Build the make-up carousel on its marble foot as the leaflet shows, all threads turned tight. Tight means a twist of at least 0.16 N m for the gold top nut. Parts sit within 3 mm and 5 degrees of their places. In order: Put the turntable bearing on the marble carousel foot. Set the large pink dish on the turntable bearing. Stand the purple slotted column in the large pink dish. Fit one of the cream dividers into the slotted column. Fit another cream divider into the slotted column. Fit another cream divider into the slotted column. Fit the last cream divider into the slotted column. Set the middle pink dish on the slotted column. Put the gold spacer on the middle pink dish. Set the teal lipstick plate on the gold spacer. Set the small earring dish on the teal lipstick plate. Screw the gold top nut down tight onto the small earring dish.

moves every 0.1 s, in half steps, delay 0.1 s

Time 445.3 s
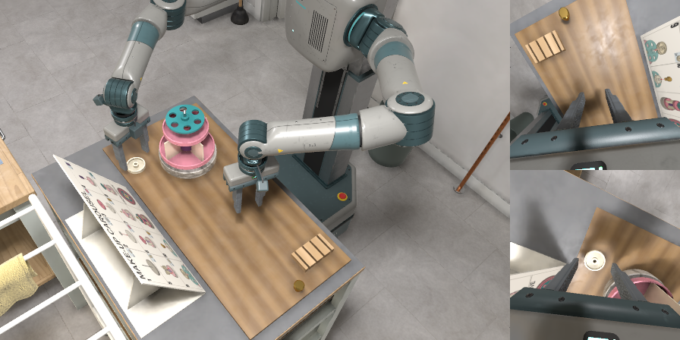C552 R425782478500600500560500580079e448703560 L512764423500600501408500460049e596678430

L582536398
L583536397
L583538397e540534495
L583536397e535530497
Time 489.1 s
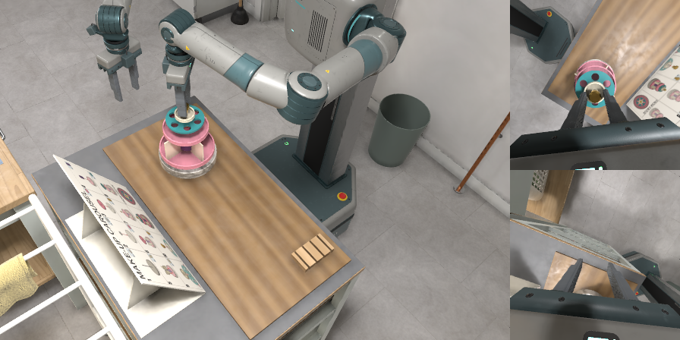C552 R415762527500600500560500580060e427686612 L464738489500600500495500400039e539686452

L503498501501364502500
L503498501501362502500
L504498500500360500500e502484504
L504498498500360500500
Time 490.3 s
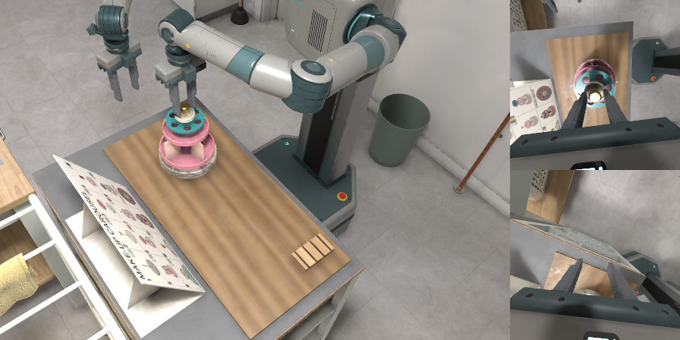C552 R414762527500600500560500580060e427686612 L464739489500600499566500575039e540677453

L504496500501360502500e501480506
L504498500502362499500
L503498501502362499500e500476509
L503498501502360499500
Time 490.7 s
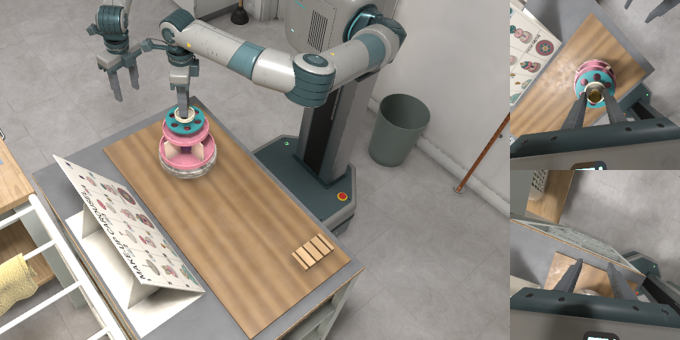C552 R415762527500600500560500580060e427686612 L464739489500600499489500599039e541673453

L503498501500360500500
L503498501500360500500e501474511
L503498501500362500500
L503498501500362500500
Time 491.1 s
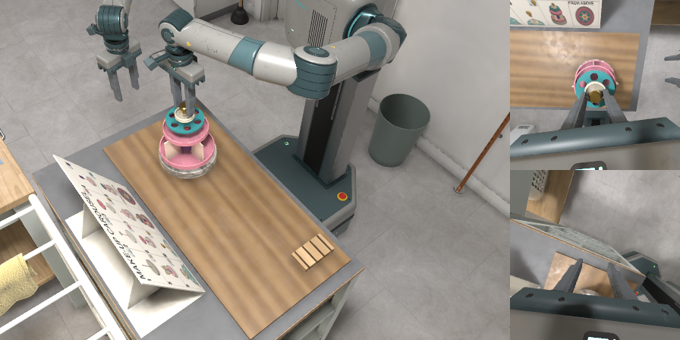C552 R414762527500600500560500580060e427686612 L464739489500600500419500558039e542669455

L503498501501368502500e500474513
L503498501501406502500
hold
hold
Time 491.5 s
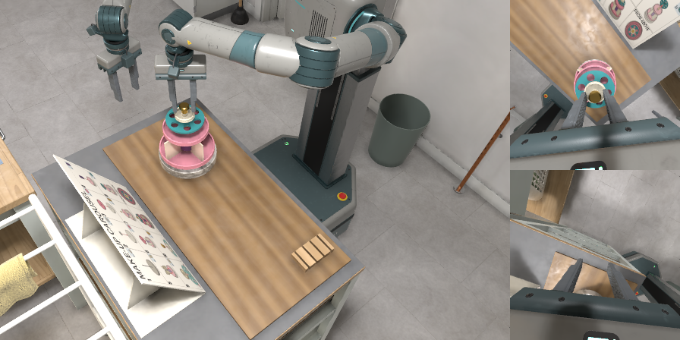C552 R414762527500600500560500580060e427686612 L464739489500600500401500486039e543663457

L503498501500498500500
hold
L503498501500504500479
L504498500500524500500
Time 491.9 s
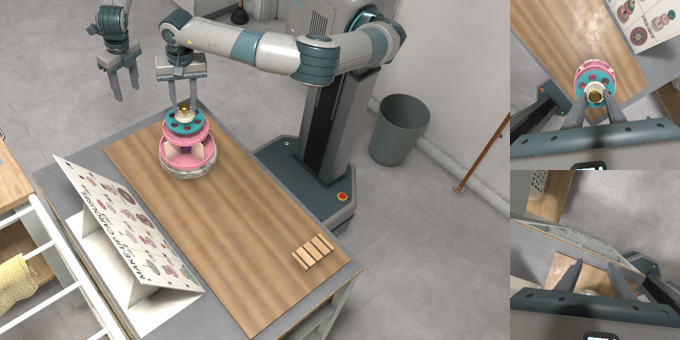C552 R414762527500600500560500580060e427686612 L464739489500600500402500480039e543663457

L504498500500550500500
L504498500500584500500
L503498501500612500500e492526493
L503498501498630501500
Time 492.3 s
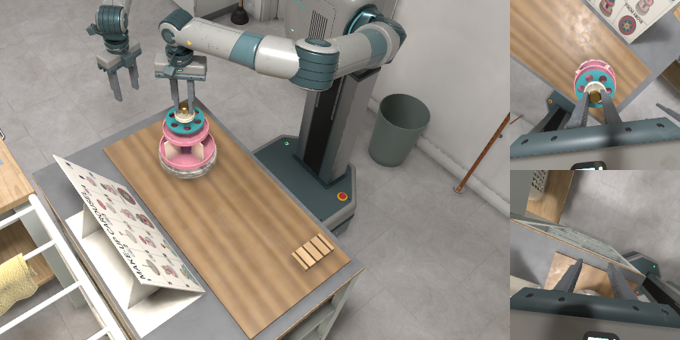C552 R414762527500600500560500580060e427686612 L464739489500600500401500513028e543665456

L503498501498636501500
L503498501500638500500
L503498501500638500500e492532493
L503498501500638500500
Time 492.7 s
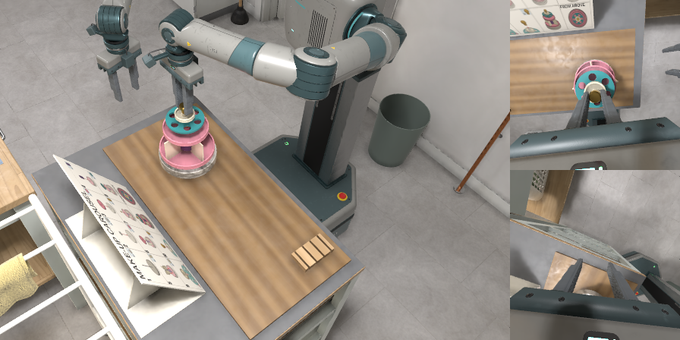C552 R414762527500600500560500580060e427686612 L464739489500600500441500581028e542670454

L503498501500638500500
L503498501500638500500e493530495
L503498501500638500500
L503498501500638500500e495520498
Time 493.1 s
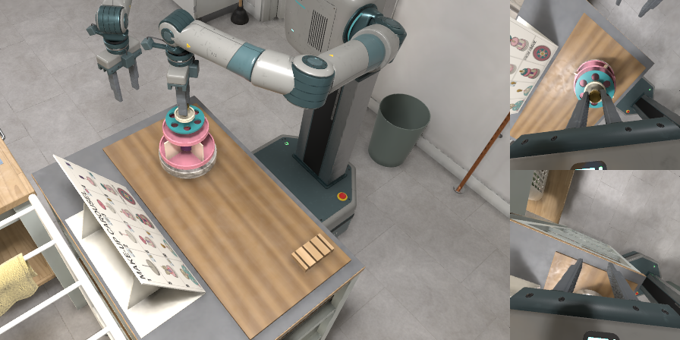C552 R414762527500600500560500580060e427686612 L464739489500600500519500598028e541675453

L503498501500638500500
L503498501500638500500
L503498501500638500500e495522498
L503498501500638500500
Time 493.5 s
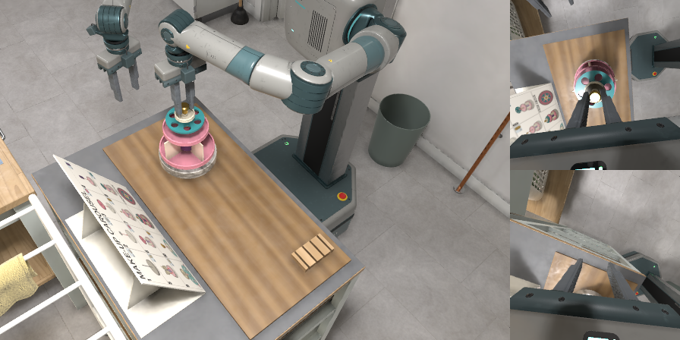C552 R414762527500600500560500580060e427686612 L464739489500600500585500552028e540678453

L503498501500638500500
L503498501500638500500e495522498
L503498501501636502500
L503498501501616502500
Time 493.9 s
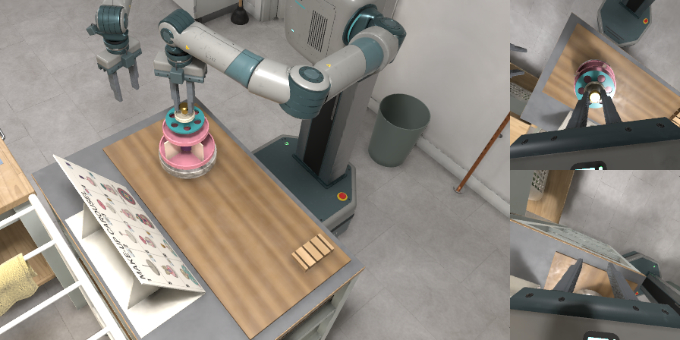C552 R414762527500600500560500580060e427686612 L464739489500600500596500473028e540682452

L503498501500592500500
L503498501500576500500e496506502
L503498501500570500500
L504498500501568502500
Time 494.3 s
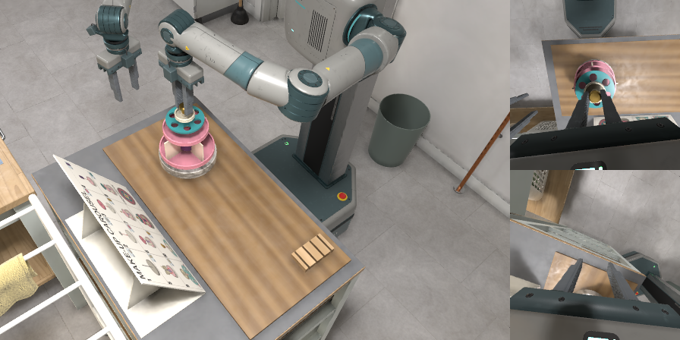C552 R414762527500600500560500580060e427686612 L464739489500600500566500425028e539684452

L504498500500568500500
L504498500500568500500
L504498500500568500500
L503498501500568500500
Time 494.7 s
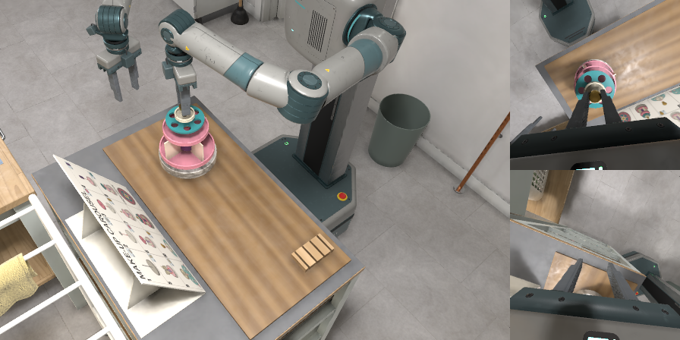C552 R414762527500600500560500580060e427686612 L464739489500600500531500405028e539685452

L504498500500566500500e496504502
L503498501500552500500
L504498500500482500500
hold
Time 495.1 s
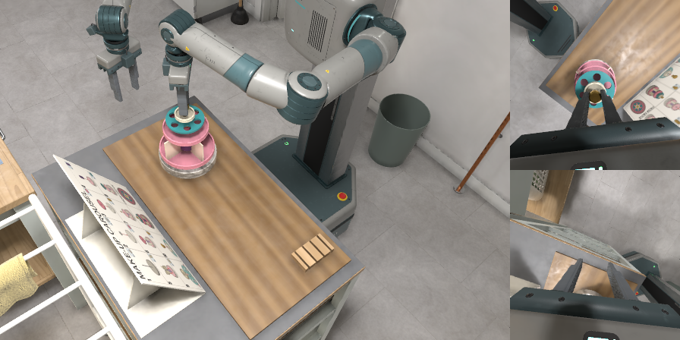C552 R414762527500600500560500580060e427686612 L464739489500600500498500400028e539686452

hold
hold
hold
L503498501500498500517
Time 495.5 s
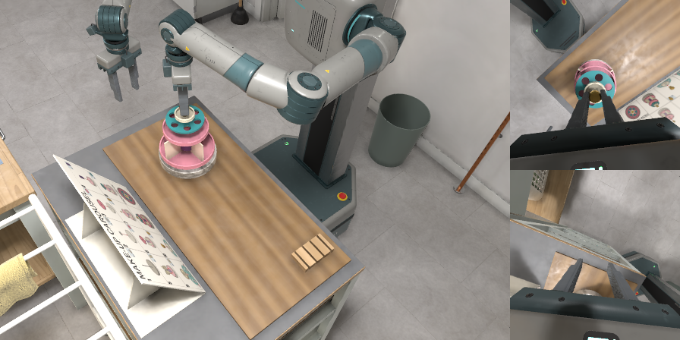C552 R414762527500600500560500580060e427686612 L464739489500600500514500401027e539686452

hold
hold
hold
L503494501
L504488500
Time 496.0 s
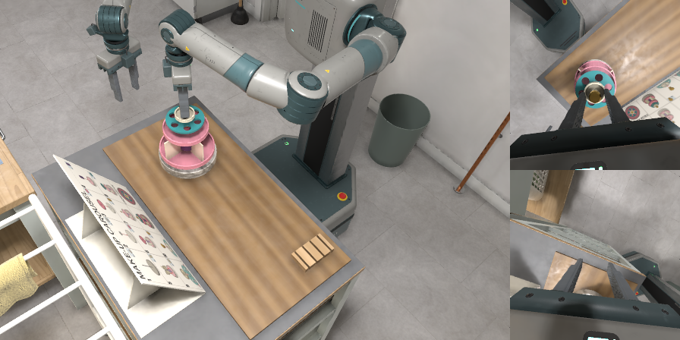C552 R415762527500600500560500580060e427686612 L464739489500600500515500401044e539686452

L512480501
L529474503
L549470503
L571470496
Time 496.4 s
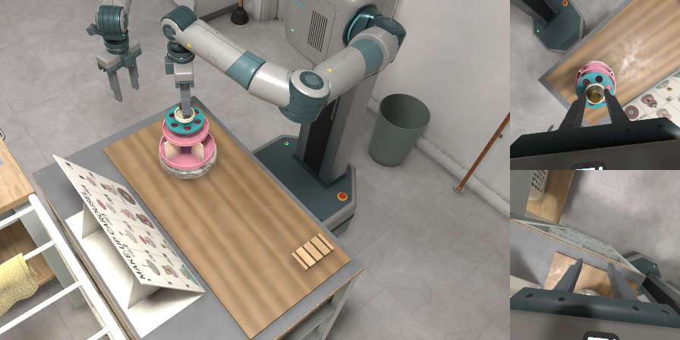C552 R414762527500600500560500580060e427686612 L466736490500600500515500401044e540684451

L586470484500500500535e563478462
L599466468e585464455
L605462455e597464453
L609458449e600476454
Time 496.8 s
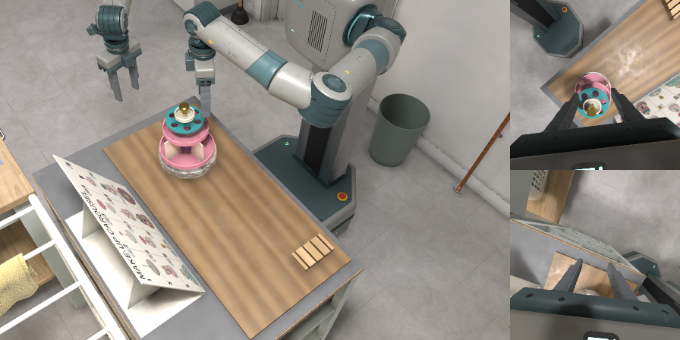C552 R414762527500600500560500580060e427686612 L481730486500600499515500401079e550680445

L606458448e600484458
L596460451
L579466460
L557476472e555490484
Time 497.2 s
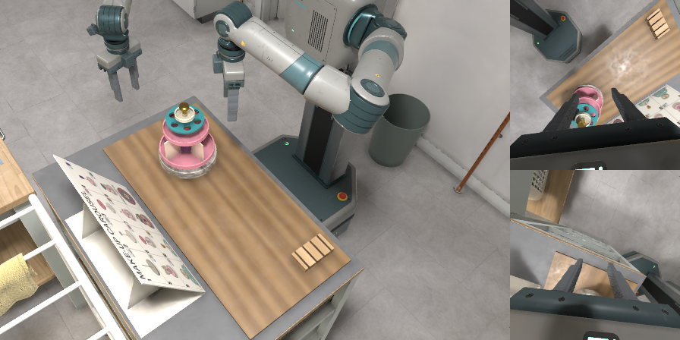C552 R415762527500600500560500580060e427686612 L498724477499600500515500401079e568676437

L536484483e535488493
Le517490498
hold
L503498501500500500500
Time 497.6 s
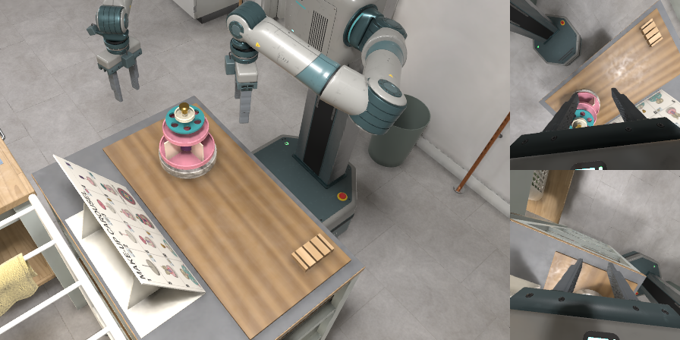C552 R415762527500600500560500580060e427686612 L504721474500600500515500401079e576674435

hold
hold
hold
hold
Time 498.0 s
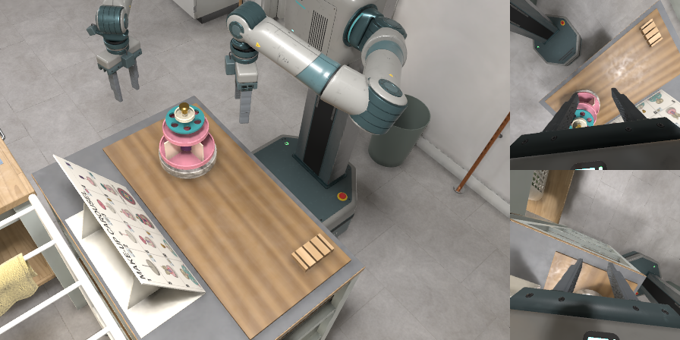C552 R415762527500600500560500580060e427686612 L504721474500600500515500401079e577674435

hold
hold
hold
hold
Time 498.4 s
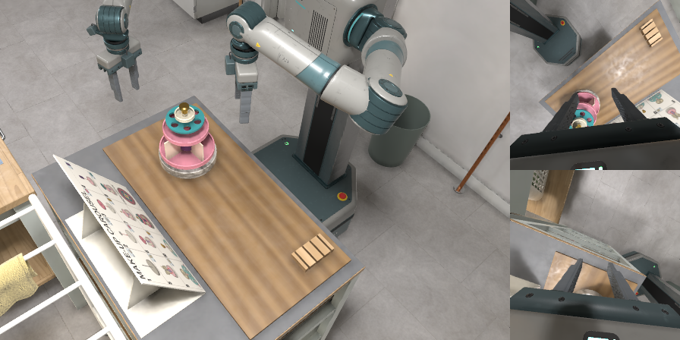C552 R415762527500600500560500580060e427686612 L504721474500600500515500401079e577674435

hold
hold
hold
hold
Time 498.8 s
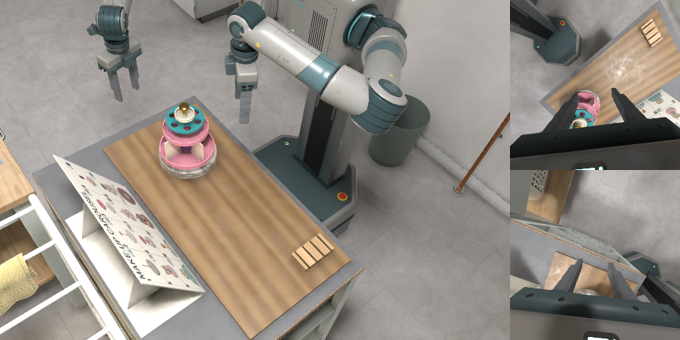C552 R415762527500600500560500580060e427686612 L504721474500600500515500401079e577674435

done
